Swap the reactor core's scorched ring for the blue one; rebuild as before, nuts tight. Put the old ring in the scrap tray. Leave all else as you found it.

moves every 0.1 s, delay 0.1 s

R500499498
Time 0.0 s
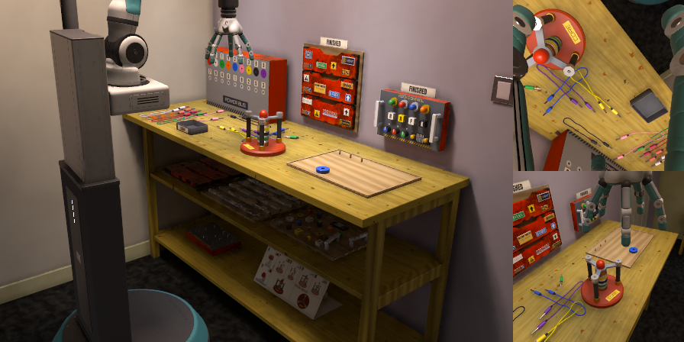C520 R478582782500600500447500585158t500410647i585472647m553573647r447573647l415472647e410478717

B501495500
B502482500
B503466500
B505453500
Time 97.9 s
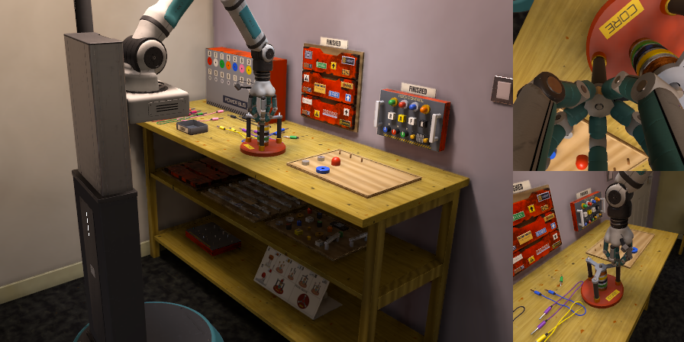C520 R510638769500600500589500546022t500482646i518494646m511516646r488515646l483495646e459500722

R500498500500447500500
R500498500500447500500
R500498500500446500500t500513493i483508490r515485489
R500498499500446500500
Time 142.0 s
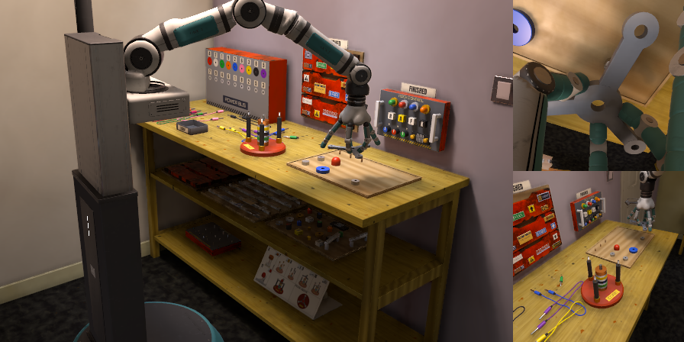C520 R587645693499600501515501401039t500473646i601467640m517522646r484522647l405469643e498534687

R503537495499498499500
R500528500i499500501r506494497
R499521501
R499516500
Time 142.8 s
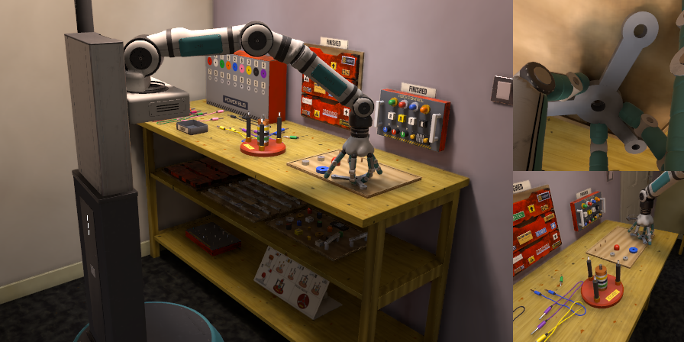C520 R590668689500600500518500402039t500473646i599468640m517522646r484522647l405469643e503552685

hold
Rt500506498m496497499r504495498
Rt500502499m499499499r501498499
R499498500t500499500m501500500r500501500
hold
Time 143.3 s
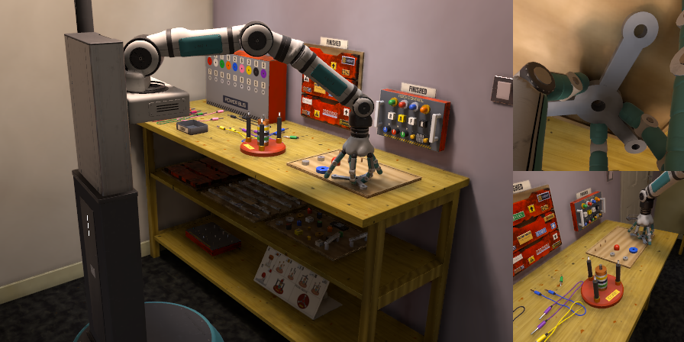C520 R590668689500600500518500402040t500472646i599468640m517523646r484523647l405469643e503552685

R499497500t500499500m500501500r500501500
R499493500t500499500m500501500r499501500
R499487500t500497500m501503500r498502500
R498480500t500494500i504499497m504506500r495506500l494498496
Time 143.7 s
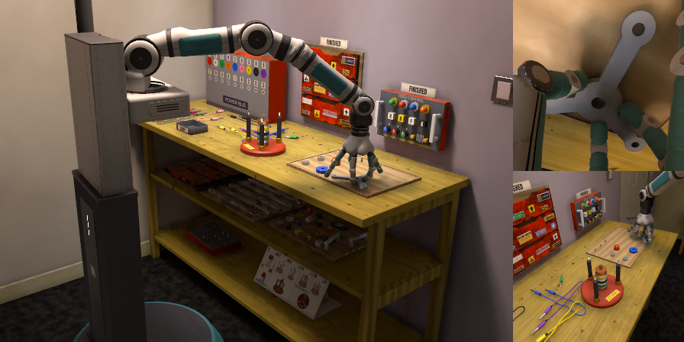C520 R590666689500600500518500402043t500470646i599468640m518524646r483524647l405469643e503551685

R498476500t500491500i507498495m506508500r494508500l490497493
R499478500t500492500i507498494m505507500r494508500l489496493
R499483500i507498494r496505500l490496492
R499490500t500497500i507498494l492497493
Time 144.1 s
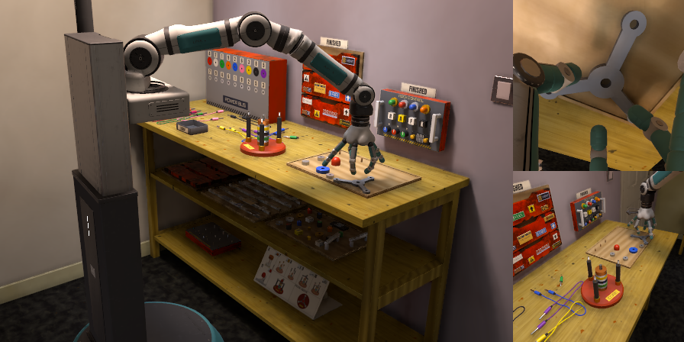C520 R590658689500600500518500402063t500461647i605466636m523532646r477532647l395466636e502545685

Ri506498494l496499497
Rl494498495
Ri502499498l496499497
Rl497499497
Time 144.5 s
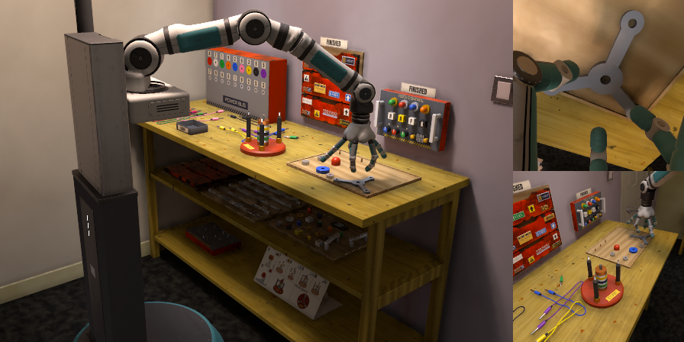C520 R590656689500600500518500402066t500459647i611464630m524533646r476533647l390464631e501543685

hold
R498499501
hold
R498499501
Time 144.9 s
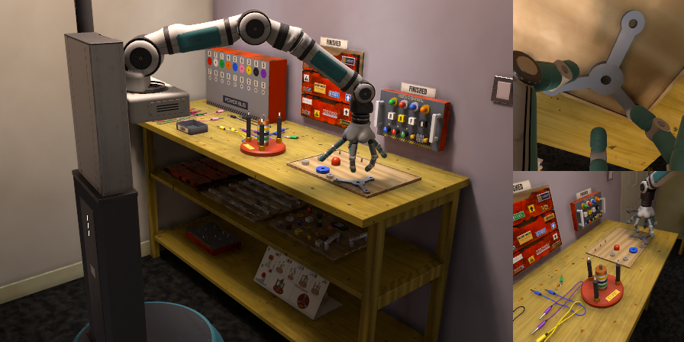C520 R590656690500600500518500402066t500459647i613463629m524533646r476533647l388463629e501543685

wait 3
Rt500498501i499500501m501502501r499502500l501501501
Rt500486504i493502506m508512504r492511503l507503506
Rt500472504i483506512m518526504r482525503l517505512
Rt500459500i477508515m524534500r476533500l523507515
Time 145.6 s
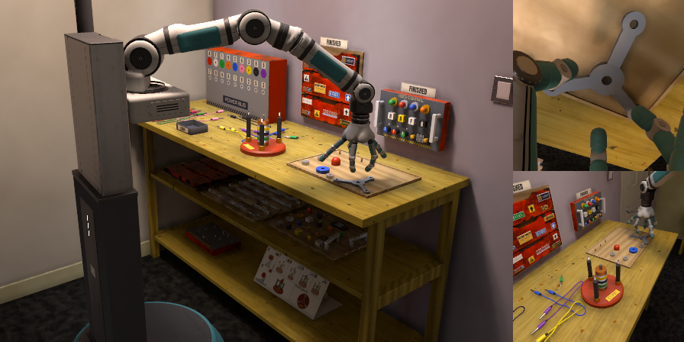C520 R590656690500600500518500402074t500455648i611464631m527536648r474536648l389464631e501543686

Rt500469497i480507512m521528496r479528497l520506512
Rt500480495
Rm505507497
Rt500496499
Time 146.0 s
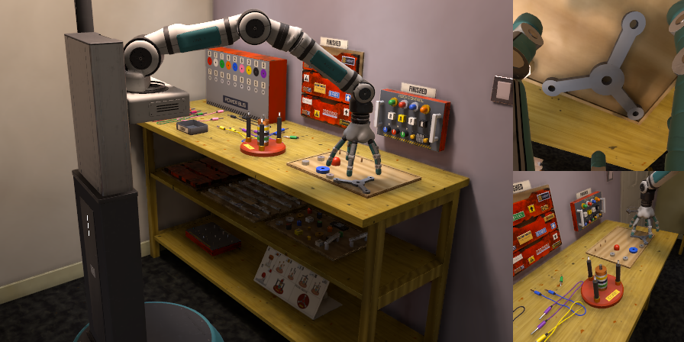C520 R590656690500600500518500402157t500414648i588472646m551570648r449570648l412471646e501543686

Ri499500500
Rt500502500i499500500m500499500r500500499l501501500
R499496500t500509500i496501500m498497500r502497500l504502500
R499491500t500512500i493502500m496494500r504495500l507502500
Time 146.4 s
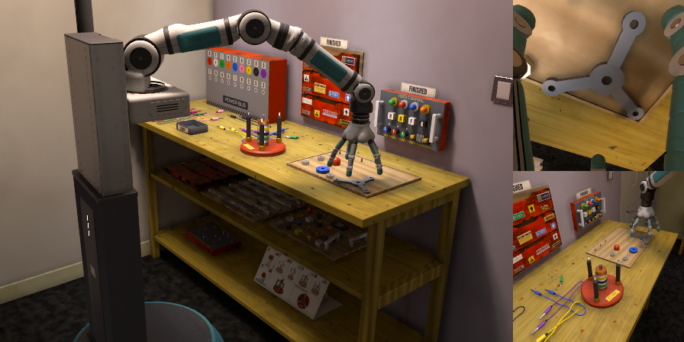C520 R590656690500600500518500402158t500411647i585472647m553572647r447572647l414472647e501543686

R497482501t500510500i491503500m494492500r506493500l509503500
R496474503500501500500t500507499i490503499m494492499r506492499l510503499
R492466509500503500500t500505499i490503499m494492499r506492499l510503499
R485461517500503500500t500504500i490503500m494492500r506492500l509503500
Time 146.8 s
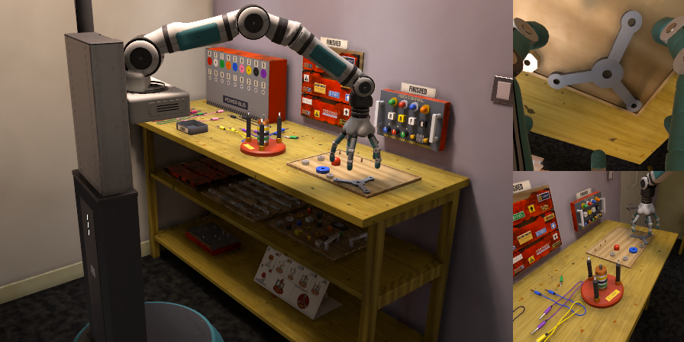C520 R590650690500600500518500402139t500424647i575476647m546563647r454564647l425476647e500538686

R479462525500503500500t500505500i490503500m494491500r506492500l509503500
R474467531500504500500t500506500i490503500m493491500r506491500l510503500
R470475535500504501500t500507500i489504500m493491500r507491500l511503500
R468481537500503501500t500507500i489504500m493491500r507491500l511503500
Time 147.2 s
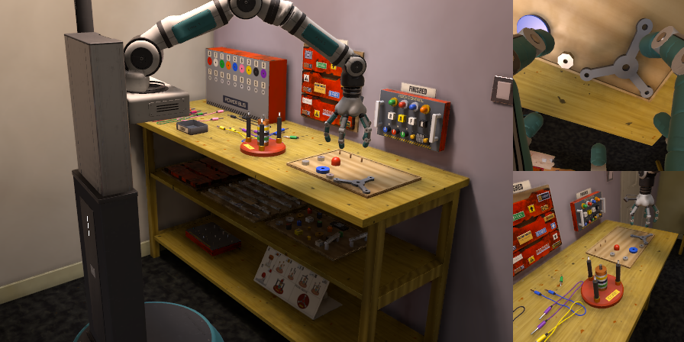C520 R582635700501600500512500401118t500430646i562479647m539553646r461554647l437479647e493523690

R467487539501503500500t500508500i489504500m493491500r507491500l511504500
R467490539501503500500t500508500i495502500m497495500r506491500l510504500
R467493539500503501500t500508500i495502500m497496500r503496500l505502500
R467495540500503501500t500508500i496501500m498496500r502497500l504501500
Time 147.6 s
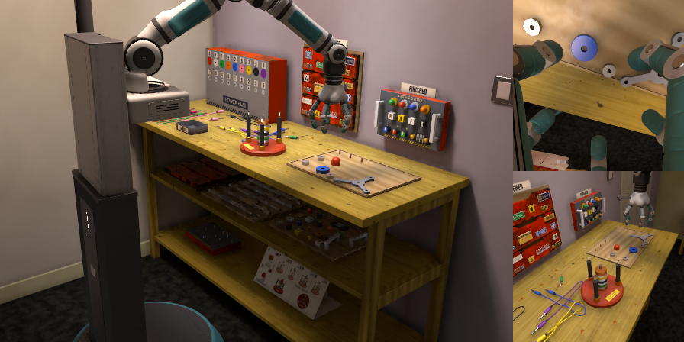C520 R568629717501600500508500400095t500440646i551484647m531543646r469543647l450484647e484511697

R466497540500503500500t500505500m498497500
R466499540500503500500t500505500
R466499540t500501500i498501500m499499500r501498500l502501500
R467499540501502500500t500504500i493502499m495494499r505493499l507503499
